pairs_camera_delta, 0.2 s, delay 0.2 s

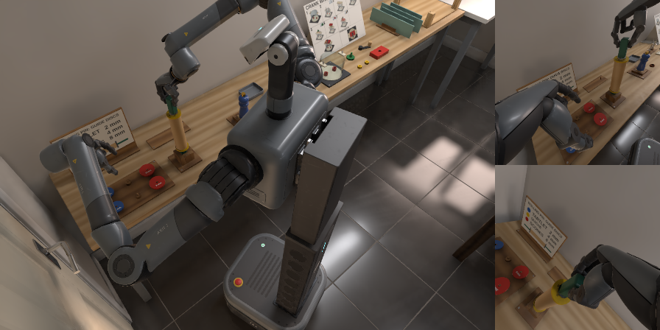R -281 -233 1258, 1 62 78, -79 -47 38, 20, tips 15 25 123, 25 61 125, 6 62 124, -13 40 59. L -441 -10 1132, 43 48 76, 36 68 -64, 46, tips 17 -3 123, 27 -89 125, 6 -44 75, -13 -40 66. Base. Camera 1974, -2 -62 -78

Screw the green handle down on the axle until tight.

R: position x=+1 y=+0 z=+2 rotation rx=+0.5 ry=+31.9 rz=+39.8 grip=-15 thumb thumb_x=+6 thumb_y=+36 thumb_z=-15 index index_x=-2 index_y=-19 index_z=-8 middle middle_x=+0 middle_y=-17 middle_z=-8 ring ring_x=+0 ring_y=+1 ring_z=-2 | L: position x=-1 y=+0 z=+0 rotation rx=+0.0 ry=+0.0 rz=+0.0 grip=+1 thumb thumb_x=+0 thumb_y=+0 thumb_z=+0 index index_x=+0 index_y=+0 index_z=+0 middle middle_x=+0 middle_y=+0 middle_z=+0 ring ring_x=+0 ring_y=+0 ring_z=+0 | base forward=+0 left=+0 turn_left=+0.0
